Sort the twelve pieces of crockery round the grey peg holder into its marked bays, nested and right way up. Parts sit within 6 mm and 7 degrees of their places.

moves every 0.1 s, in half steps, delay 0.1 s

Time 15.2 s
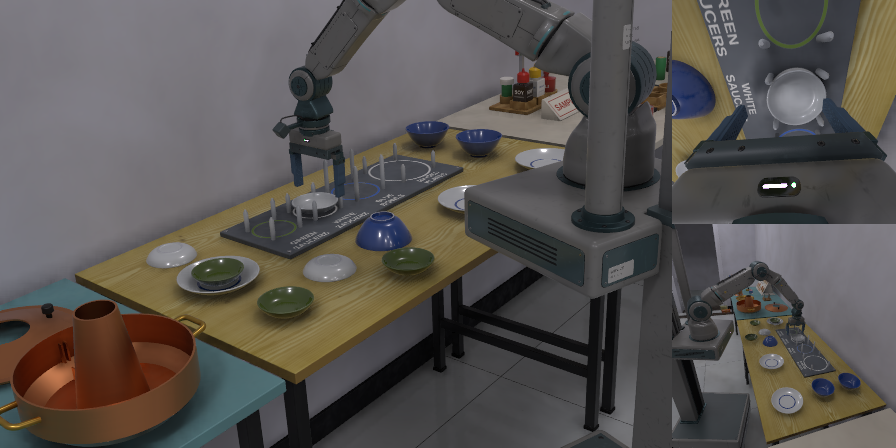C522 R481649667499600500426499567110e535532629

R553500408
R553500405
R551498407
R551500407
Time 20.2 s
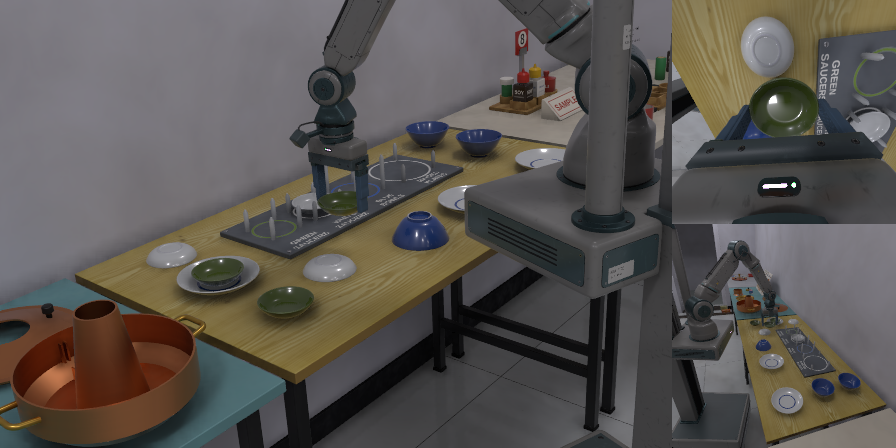C522 R487640626501600500427501568095e537515605

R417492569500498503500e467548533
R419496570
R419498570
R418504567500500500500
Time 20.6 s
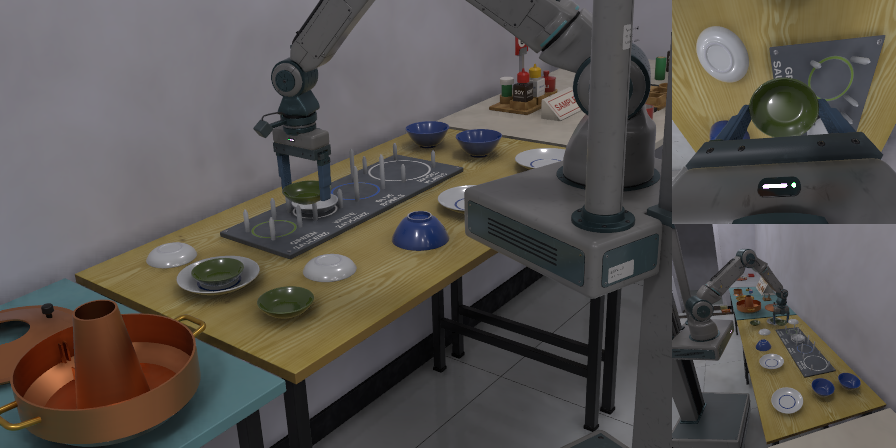C522 R470639640500600500426500567095e530527612

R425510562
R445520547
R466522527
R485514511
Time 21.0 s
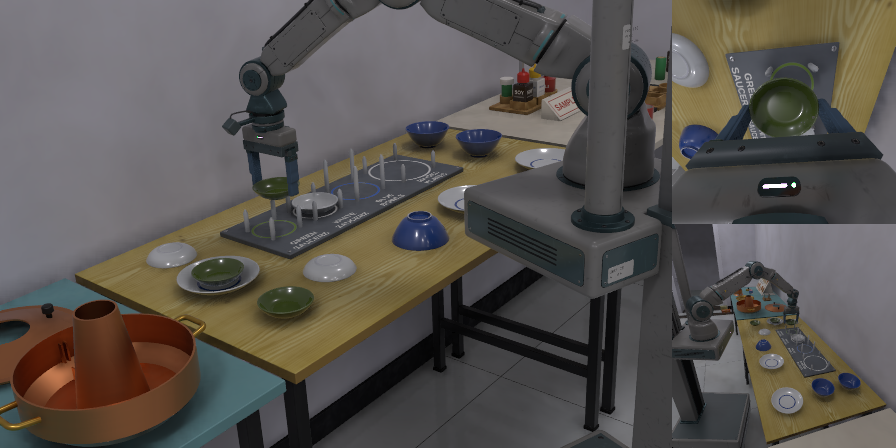C522 R456642652501600500426501567095e524541619

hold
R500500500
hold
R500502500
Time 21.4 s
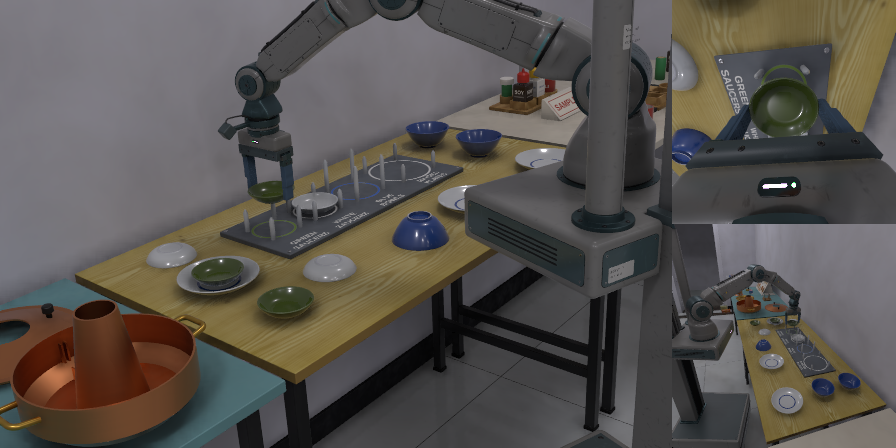C522 R455644653500600500426500567095e523542619

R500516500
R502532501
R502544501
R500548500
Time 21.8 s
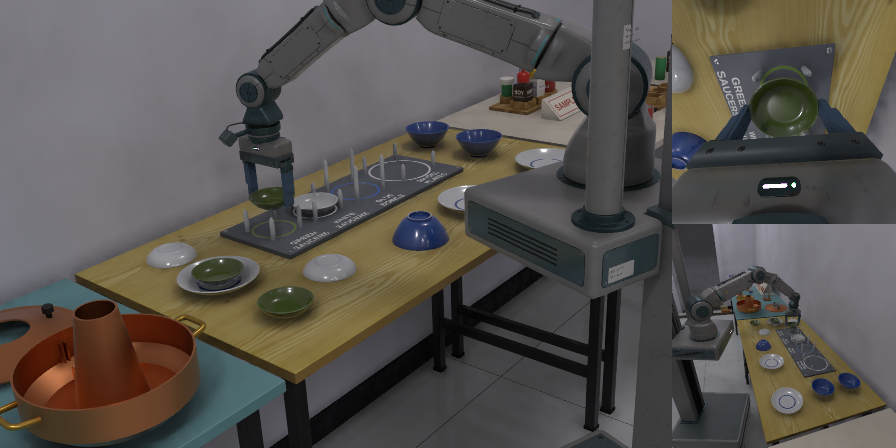C522 R455649653501600500426500567095e522546620

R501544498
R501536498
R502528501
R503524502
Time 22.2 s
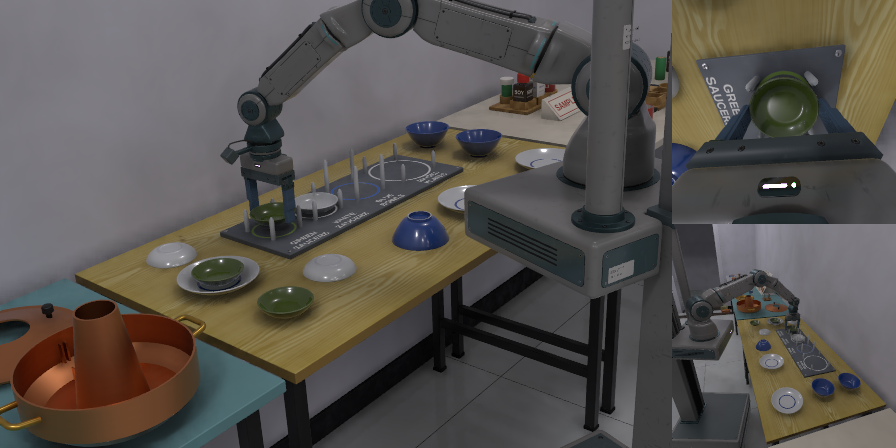C522 R454657652500600500426500567095e520551620

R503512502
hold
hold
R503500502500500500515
